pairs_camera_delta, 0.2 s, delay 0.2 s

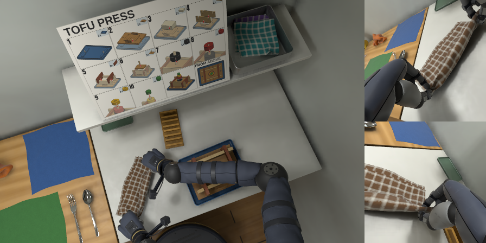R -122 182 1137, -1 29 96, -81 -56 16, 0, tips 16 39 123, 16 54 125, 7 44 66, -10 42 59, -21 41 53. L -178 373 1080, -2 23 97, 75 64 -14, 0, tips 15 -39 123, 16 -54 124, 7 -44 66, -10 -42 58, -21 -41 53. Base. Camera 1180, 1 -30 -96

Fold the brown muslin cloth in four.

R: position x=+14 y=+8 z=+10 rotation rx=-0.1 ry=+0.3 rz=+0.9 thumb thumb_x=+0 thumb_y=+3 thumb_z=-1 index index_x=+0 index_y=-3 index_z=-1 middle middle_x=+0 middle_y=+0 middle_z=+0 ring ring_x=+0 ring_y=+0 ring_z=+0 little little_x=+0 little_y=+0 little_z=+0 | L: position x=+14 y=+7 z=+11 rotation rx=+0.0 ry=-0.2 rz=-0.5 thumb thumb_x=+0 thumb_y=-3 thumb_z=-1 index index_x=+1 index_y=+3 index_z=-1 middle middle_x=+0 middle_y=+0 middle_z=+0 ring ring_x=+0 ring_y=+0 ring_z=-1 little little_x=+0 little_y=+0 little_z=+0 | base forward=+0 left=+0 turn_left=+0.0
